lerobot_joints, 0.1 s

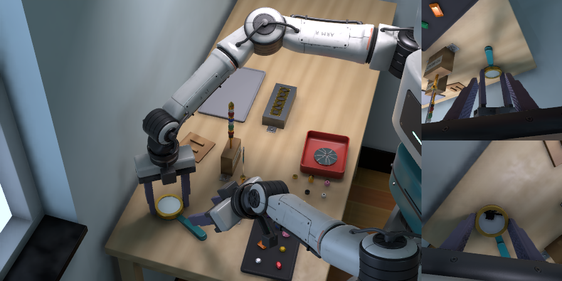R joints 95 32 -123 62 -70 66 115, 581 -297 21, 0 0 -100, -100 2 0, 70. L joints 99 2 -115 84 -99 27 -150, 522 -181 113, 31 -59 -74, 88 47 0, 60. Torso joints 378. Base. Camera 763 709 1279, -19 -67 -72, -96 29 -2
{"right_j1.pos": 95.3, "right_j2.pos": 32.1, "right_j3.pos": -123.4, "right_j4.pos": 61.6, "right_j5.pos": -70.1, "right_j6.pos": 66.0, "right_j7.pos": 115.3, "right_grip.pos": 54, "left_j1.pos": 98.8, "left_j2.pos": 2.3, "left_j3.pos": -115.5, "left_j4.pos": 83.5, "left_j5.pos": -99.0, "left_j6.pos": 27.0, "left_j7.pos": -149.6, "left_grip.pos": 47, "t1.pos": 378.1, "forward.pos": 0.0, "left.pos": 0.0, "turn_left.pos": 0.0}

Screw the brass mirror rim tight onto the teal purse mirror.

{"right_j1.pos": 95.0, "right_j2.pos": 33.4, "right_j3.pos": -122.7, "right_j4.pos": 61.5, "right_j5.pos": -70.8, "right_j6.pos": 66.4, "right_j7.pos": 107.0, "right_grip.pos": 47, "left_j1.pos": 98.8, "left_j2.pos": 2.4, "left_j3.pos": -115.5, "left_j4.pos": 83.6, "left_j5.pos": -99.0, "left_j6.pos": 27.0, "left_j7.pos": -149.5, "left_grip.pos": 47, "t1.pos": 378.2, "forward.pos": -0.1, "left.pos": 0.0, "turn_left.pos": 0.0}
